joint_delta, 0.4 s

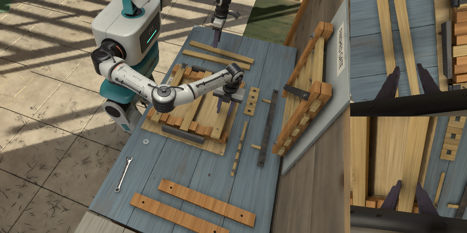R joints 88 20 -87 70 88 -91 -40, 556 -106 82, 0 1 -100, 100 0 0, 39. L joints 87 71 -78 117 93 -98 45, 391 329 128, 0 -1 -100, 0 -100 1, 48. Torso joints 361. Base. Camera 594 -849 1023, -21 55 -81, 93 36 0

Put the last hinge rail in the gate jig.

R497499501498499503498489 B500500500
